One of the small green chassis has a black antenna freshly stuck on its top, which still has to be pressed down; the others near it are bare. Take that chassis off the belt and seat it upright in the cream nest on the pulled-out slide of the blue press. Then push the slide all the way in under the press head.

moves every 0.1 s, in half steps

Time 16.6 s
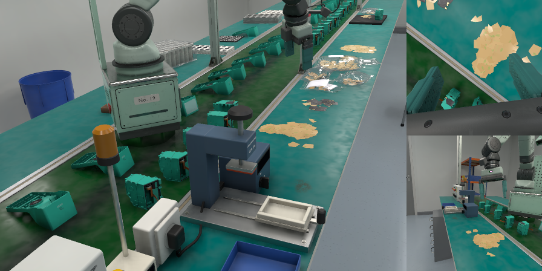C525 R570587565512596525534519408094e502477563

hold
R500498502495496493500
R501496508486490480500
R498496514478482469500
R496496518471474460500
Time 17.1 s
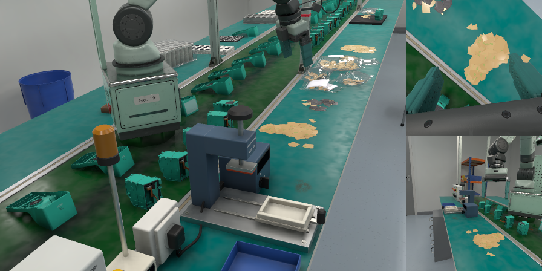C525 R570586567526595515545502411094e498474565

R491496521465466455500
R487500521463460457500
R483506522463454461500
R477508523462450465500
R470512528463446471500
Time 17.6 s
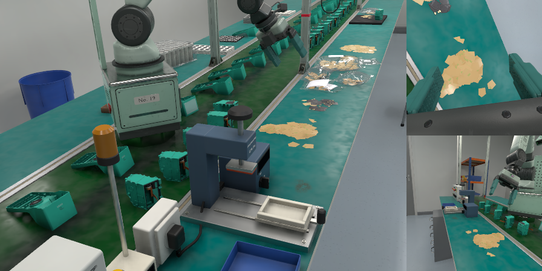C525 R565588573556583503569455443094e490469563

R466516532464442479500e504502502
R462522531465440489500
R454528532464438495500
R450532532464438497500
R450532530466440500500
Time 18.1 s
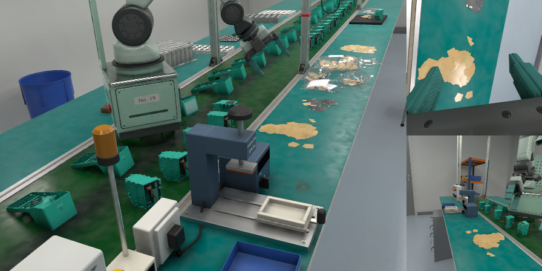C525 R553594581559580510580440504094e492470566

R454530532464438501500
R459526533464438501482
R454528532465438508500
R442536525466442516500
R427546517466444526500
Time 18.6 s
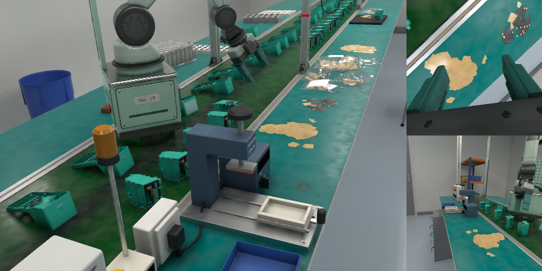C525 R539603589546588513564457564076e493472574

R412556509471448537500
R407562502477454541500
R409562498481460540500
R422556498485466536500
R440548496490476529500
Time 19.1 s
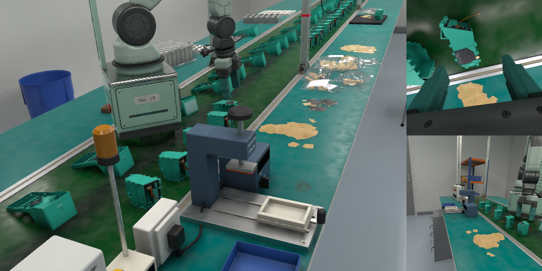C525 R517619589509599506542491590076e500479581

R466530498494488517500
hold
R498502500
hold
hold
R500514498500500498500
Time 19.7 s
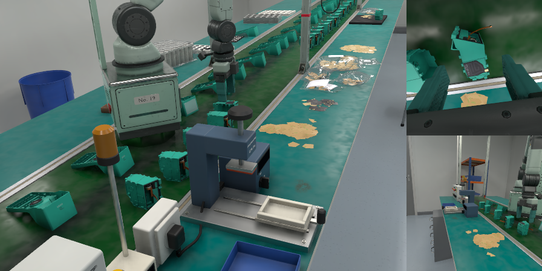C525 R514621589504600504539495592076e504482582

R502534496501502494500
R500552498500502498500
R498558502497500508486
R498554504496498516500
R496542503498498516500
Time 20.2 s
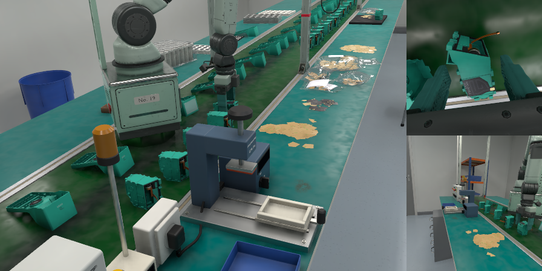C525 R514634589500600503540497592065e514494586

R496524503498500512500
hold
hold
R500500500500500500460
R500500500500500500460
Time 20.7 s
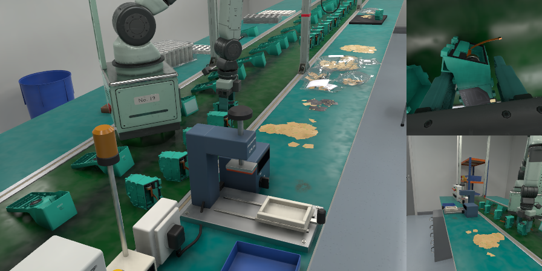C525 R513637589495600502540500592055e516497586

R500500500500500500460
R500500500500500500490
R500500500500500500490
R500494498500502498490
R504482497501504496500
R509468495501508494500
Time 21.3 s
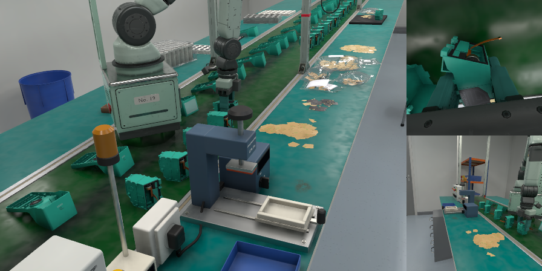C525 R513635589496600502541499591043e515495585

R515458492501512492500
R517456490501514492500
R515460490501514492500
R511472491501510494500
hold
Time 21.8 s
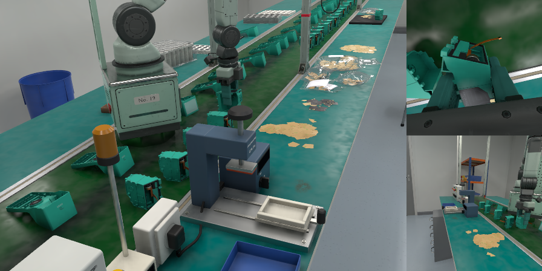C525 R517625587504600503551495586043e508485581

hold
hold
R504496501500502498500
R513472496501510494500
R524446487502520488500
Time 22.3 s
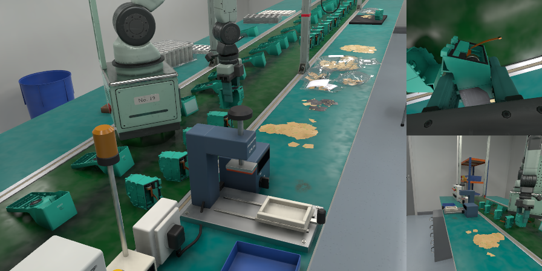C525 R519621586507600503555493583043e506483580

R540428473505534480500
R554422458506546472500
R564432440506554469500
R566448422506554469500
R562470409506552472500
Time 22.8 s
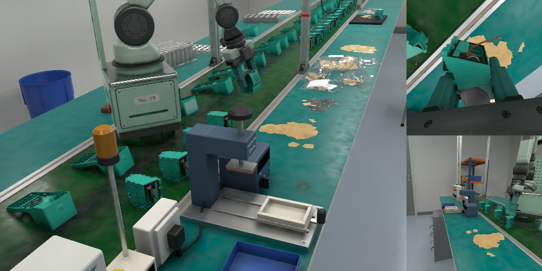C525 R534604571533595500581472552043e492471571

R558484396504550472500e512504467
R548496389503550474500
R536500390505548476500
R527500384507548477500
R515496385509550477500
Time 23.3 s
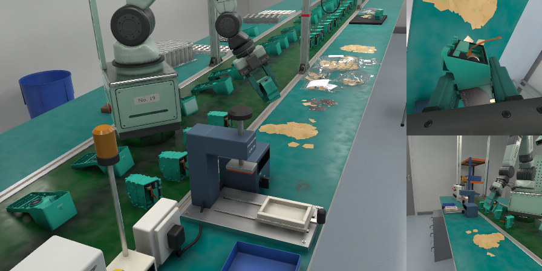C525 R545603541550586486587451510043e496473558

R507494382513550477500
R503492383515548480500
R503492385514548484500
R505494384516548486500
R507498384516546488500
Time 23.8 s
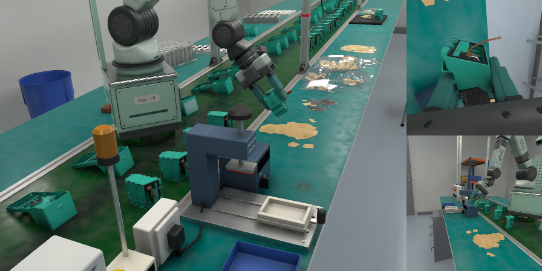C525 R546601510554580473572440465043e495476538

R507502386516546488500
R507504384518546488500
R505502386520546488500
R502504387519544490500
R500504387521544493500
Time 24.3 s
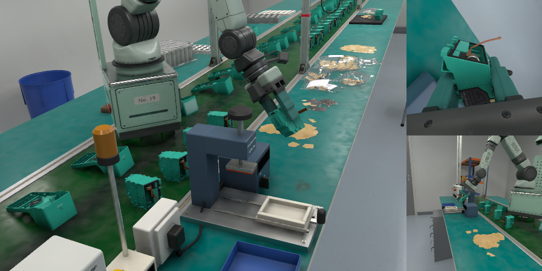C525 R547602482549580466547443433043e491481521

R503504385521546495500
R505502386521546497500
R506502390522544501500
R506504392524544505500
R501514395527548510500e540556473
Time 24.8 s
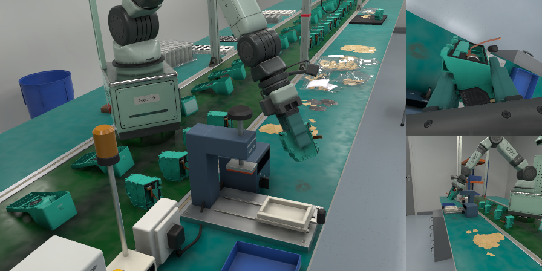C525 R548604449533588467509462408043e492490509

R492526402533552512500
R477542425536554515500
R467550455535548513500
R465552475531542512500
R469544490523532509500
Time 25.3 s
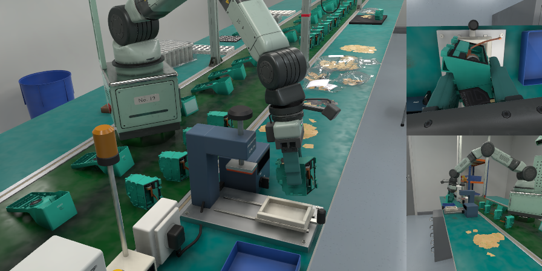C525 R542614434512598485472489405043e500510500

R482526498514518504500
hold
R500500500
hold
R498502500502500502500
R492510497505506505500
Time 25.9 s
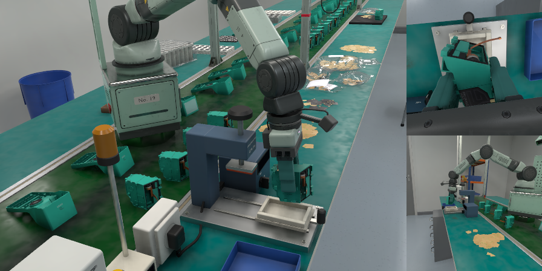C525 R540618434508599491465494407043e500514497

R485520494511512507500
R479532493511514505500
R480536495508512501500
R488534498
R496528499
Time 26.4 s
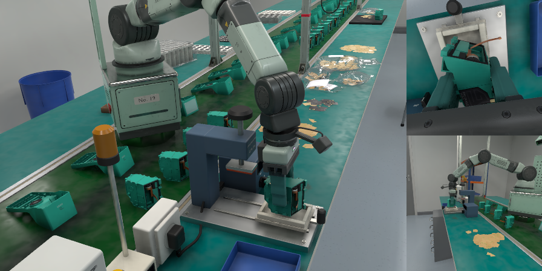C525 R535626433505600497456500410043e500521494

R498520500500502500500
R498522502
R498524502502500500500
R498526504502500500519
hold
hold
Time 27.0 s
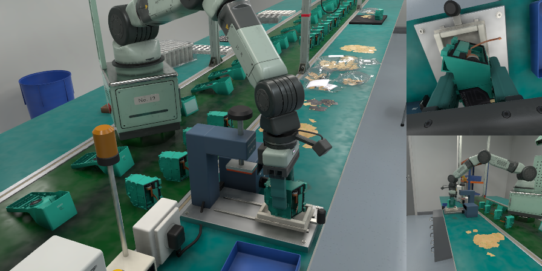C525 R536627433505600496455499411043e501522494

hold
hold
hold
R500500498
hold
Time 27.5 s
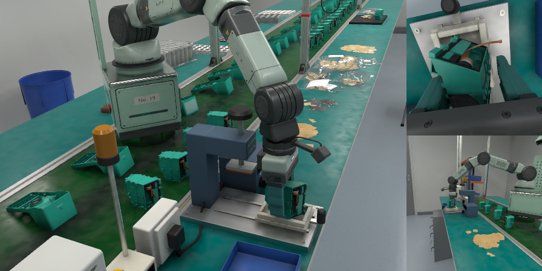C525 R535630433504600498455500411062e501524493

hold
hold
R500500500500500500460
R500500500500500500460
R500500500500500500460
R500500500500500500460
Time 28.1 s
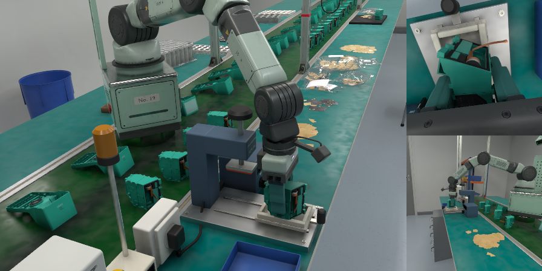C525 R535630433505600498455500411044e501524493

R500500500500500500490
R500500500500500500490
R500498500500500500490
R502494502
R503488504
R505490511
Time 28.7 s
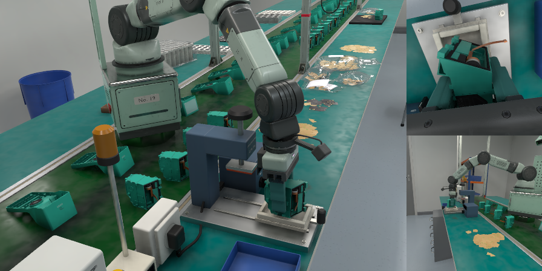C525 R536629433505600498455500411043e501523493

R504494515
hold
R502498502
hold
hold
R500504502500494500500
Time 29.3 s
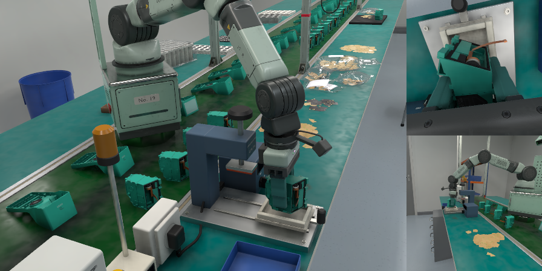C525 R536628435505600498455500411043e501521495

R500508502500490500500
R500512502
R500514500
R500516500
R500516500
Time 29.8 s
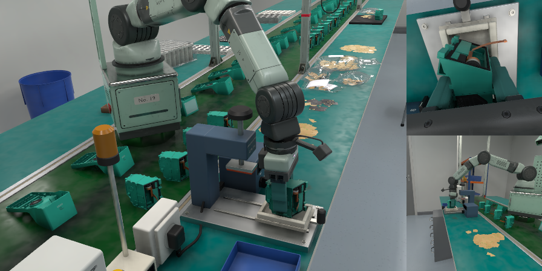C525 R536631436505600498459500409043e501524494

R500510500
R500504500500500500519
hold
hold
hold
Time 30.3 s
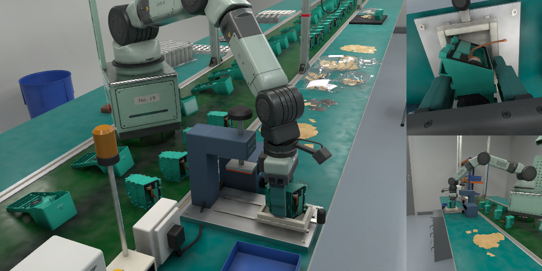C525 R536632436505600498459500409062e502525494

hold
hold
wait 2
R498480502501500506500
R494458501502500512500
R496438499502500518500e510480515
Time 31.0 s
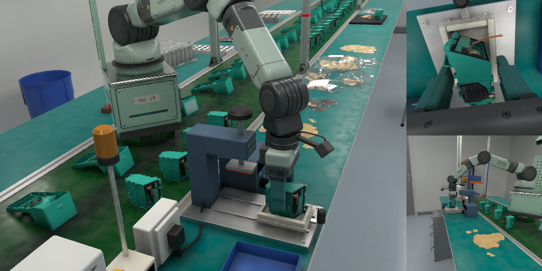C525 R535626436499600499459498409062e503523495

R500430500498500518500
R515440496487498506500
R529454492477496493460
R538472485472494486460
R545482478470492484460
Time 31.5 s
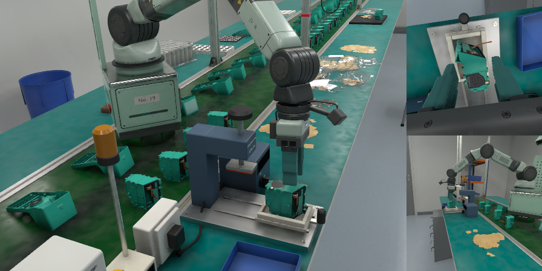C525 R542614433500598482462483409042e505513502

R557498465469492488460
R566510456467492494465
R570536461468492500500
R563556468469494504500
R553570477471496506500
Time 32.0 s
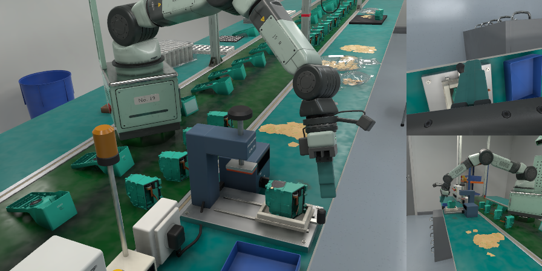C525 R558622424504589455467459415000e516526508

R540570483475496509500
R524562489481496510500
R506550497487498508500
R487528504e517526524
R474510513496500501500e517496528
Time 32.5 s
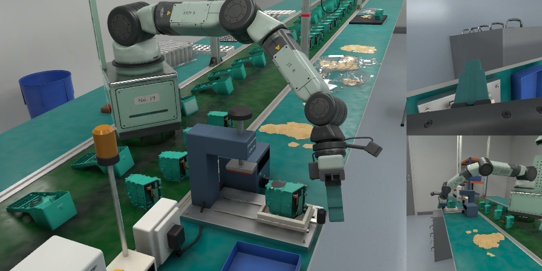C525 R562634422500583445472447420000e523544514

R461500517498502504500e515476528
R455502522499502508500e514478530
R449500524497502510500e517484537
R447500523496504512500
R447500523496504514500
